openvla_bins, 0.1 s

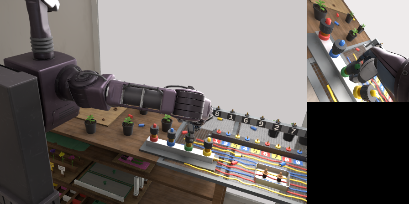R 159 145 1184, -5 89 44, -1 -45 90, 28, tips 13 11 104, 12 68 106, 6 36 62, -8 34 55, -18 32 50. Base. Camera 773, 5 -89 -45

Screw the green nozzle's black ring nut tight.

128 128 128 129 96 112 90 128 128 128 128 128 128 128 128 128 128 128 128 128 128 128 128 128 128
